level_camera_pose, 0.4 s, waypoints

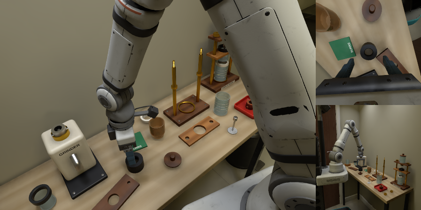R -125 519 394, -1 100 0, 25 0 -97, 78. Camera 608, -5 65 76, 100 7 0
R469630348499600500525500403078

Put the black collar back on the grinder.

R470635349500600500542500409078
